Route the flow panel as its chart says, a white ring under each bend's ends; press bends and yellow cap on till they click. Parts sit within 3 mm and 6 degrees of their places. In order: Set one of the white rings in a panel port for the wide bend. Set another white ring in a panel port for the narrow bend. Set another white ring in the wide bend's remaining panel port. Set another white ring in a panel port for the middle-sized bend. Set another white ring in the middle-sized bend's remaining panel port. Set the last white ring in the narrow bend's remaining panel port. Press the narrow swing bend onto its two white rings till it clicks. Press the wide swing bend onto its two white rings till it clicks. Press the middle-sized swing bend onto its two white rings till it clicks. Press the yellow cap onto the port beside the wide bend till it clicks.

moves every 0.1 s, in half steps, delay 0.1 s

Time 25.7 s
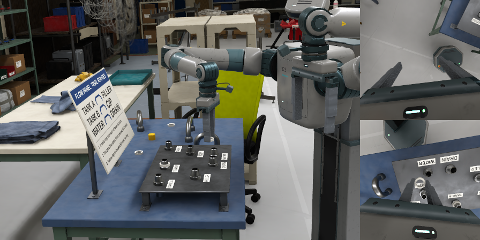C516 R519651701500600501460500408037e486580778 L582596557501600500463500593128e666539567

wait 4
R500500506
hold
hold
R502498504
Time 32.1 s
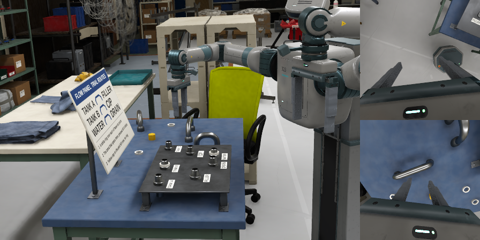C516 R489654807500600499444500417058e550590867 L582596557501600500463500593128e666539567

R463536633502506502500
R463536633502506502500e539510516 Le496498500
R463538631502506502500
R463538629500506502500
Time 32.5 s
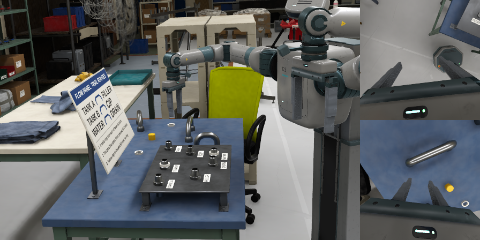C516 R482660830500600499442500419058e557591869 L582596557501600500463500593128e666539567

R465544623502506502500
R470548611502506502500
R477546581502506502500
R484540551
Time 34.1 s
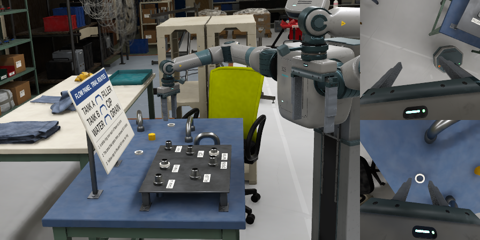C516 R476672852499600500438500422058e558591870 L582596557501600500463500593128e666539567

hold
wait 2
R504506498
R506516498
R508530498
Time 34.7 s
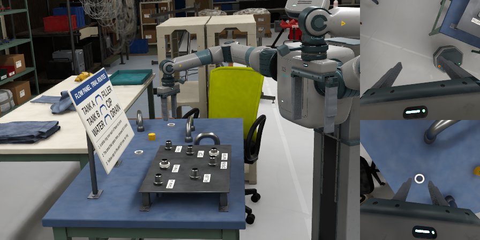C516 R476672851499600500438500422058e558591870 L582596557501600500463500593128e666539567

R508538498
R506538498
R504530498
R504518500
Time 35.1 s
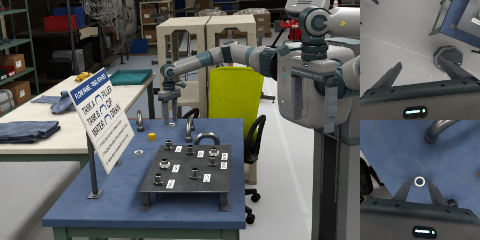C516 R477678851500600500438500422058e558591870 L582596557501600500463500593128e666539567

hold
hold
R502498500500500500473
hold
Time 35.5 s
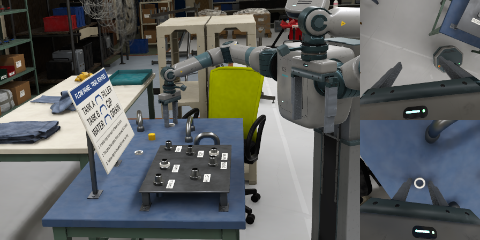C516 R477680851499600500438500422058e557591870 L582596557501600500463500593128e666539567

hold
hold
hold
R502498500500500500493
R502498500500500500504
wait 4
R502482498
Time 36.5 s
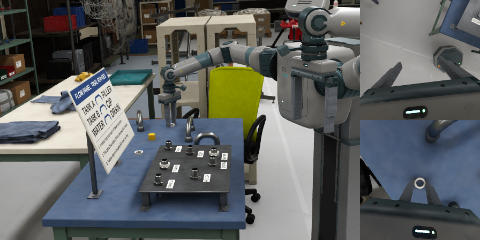C516 R477680851500600500438500422037e557591869 L582596557501600500463500593128e666539567

R502466492
R507448466
R513438434
R518436403
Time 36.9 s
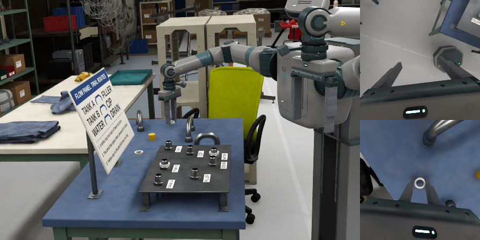C516 R477673846499600500438500422037e558591870 L582596557501600500463500593128e666539567

R521440381
R523450369
R524456363
R524458363
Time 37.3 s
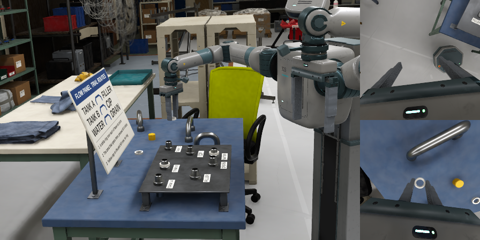C516 R481664825499600501438500422037e554590868 L582596557501600500463500593128e665539567

R524460361
R526462361
R526464361
R524466361e416486455 Le500500500
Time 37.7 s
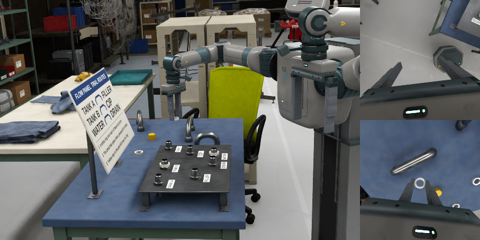C516 R484658802499600500438500422037e543590863 L582596557501600500463500593128e666539567

R524468361
R524472359
R526476355
R526482357
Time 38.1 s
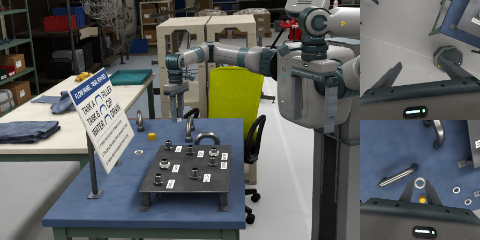C516 R488653778499600501438500422037e527587853 L582596557501600500463500593128e666539567

R526486357
R526490359e400478396
R524494359
R524496359
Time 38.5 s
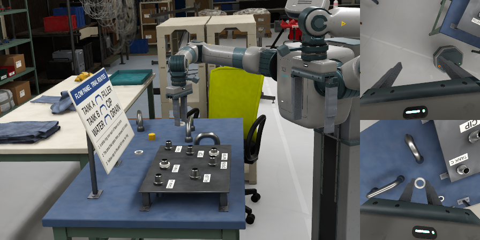C516 R492652754500600501438500422037e510584836 L582596557501600500463500593128e666539567

R526498359
R526498359
R526498359e429488363
R524498363
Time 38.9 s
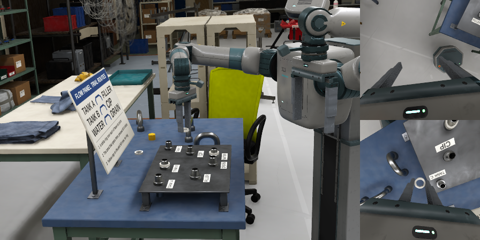C516 R496651730500600501438500422037e496582814 L582596557501600500463500593128e666539567

R523498371
R518498399
R513500428
R508500462
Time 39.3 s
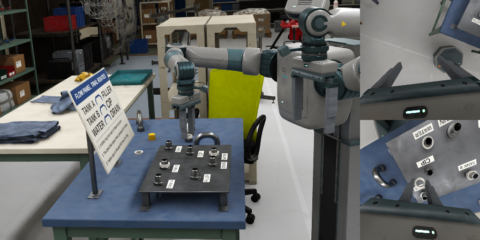C516 R499651710500600501438500422037e489581795 L582596557501600500463500593128e666539567

hold
hold
hold
hold
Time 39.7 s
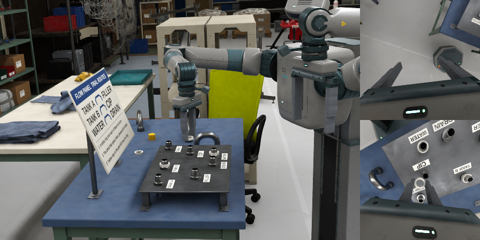C516 R499652708500600500438500422037e489581793 L582596557501600500463500593128e666539567

hold
hold
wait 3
R500498504
R500498506
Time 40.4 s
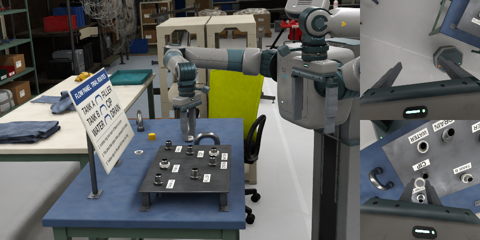C516 R499652708500600500438500422037e489581793 L582596557501600500463500593128e666539567

hold
hold
hold
hold
R504500496
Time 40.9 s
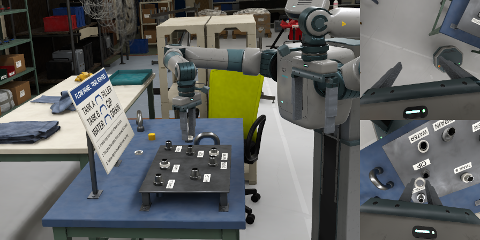C516 R499652709500600500438500422037e489581793 L582596557501600500463500593128e666539567

R505500486
R507502472
R507502464
R507510468
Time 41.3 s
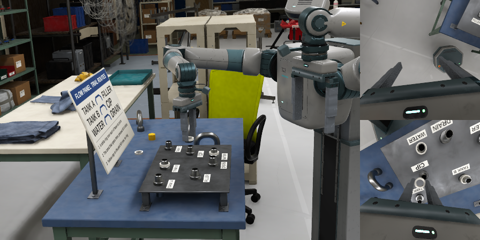C516 R500652705500600500438500422037e488581789 L582596557501600500463500593128e666539567

R505518480
R502526492
R502530500e498512492
R502532502
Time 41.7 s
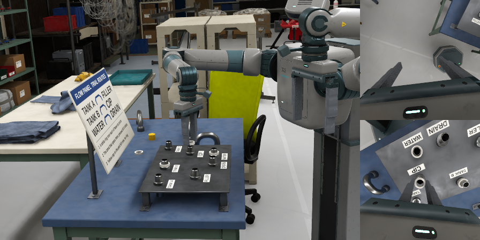C516 R500656702500600500438500422037e487583786 L582596557501600500463500593128e666539567

R502530502
R502528502
R500526504
R500516504
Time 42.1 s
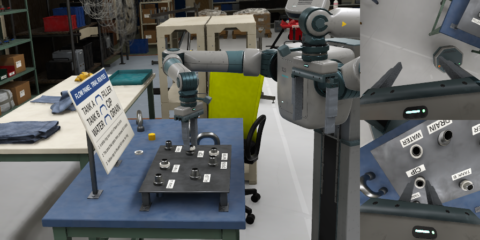C516 R501661702500600500438500422037e487586785 L582596557501600500463500593128e666539567

hold
hold
hold
R502498504500500500521
hold
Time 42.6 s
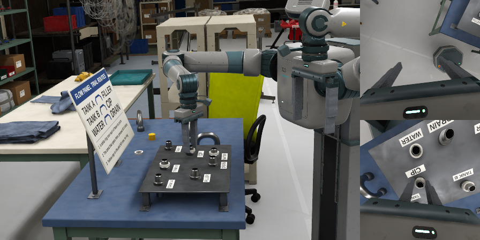C516 R501662702500600500438500422038e487586785 L582596557501600500463500593128e666539567

hold
hold
hold
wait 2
R500486502
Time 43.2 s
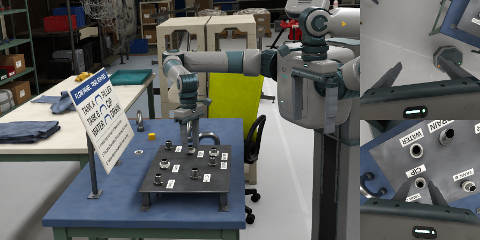C516 R501662702500600500438500422058e487586786 L582596557501600500463500593128e666539567

R500468504
R496446508500504500500
R487434516500508500500
R466444537500520500500
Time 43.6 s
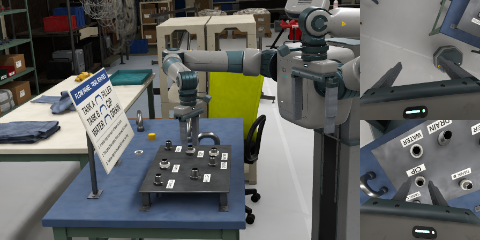C516 R500656702500600500437500422058e487582787 L582596557501600500463500593128e666539567

R442462560498534500500
R423488581498546500500
R410502592498552500500e524504589
R408512598498554500500e528508589
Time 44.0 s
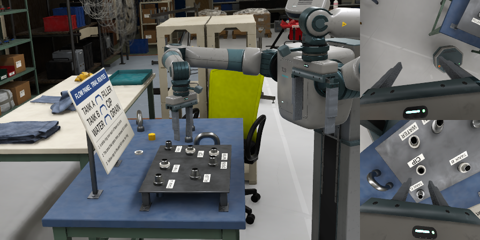C516 R490651712500600499423499436058e491581800 L582596557501600500463500593128e666539567

R408518600498556500500e531510585
R410524602498556500500
R410526602498556500500
R410532600500554500500
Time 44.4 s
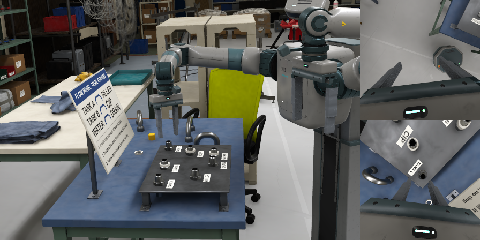C516 R474654728500600498407499464058e496584814 L582596557501600500463500593128e666539567

R410536598500554500500
R404540590500552500500
R401542580502550502500
R403548562504542502500
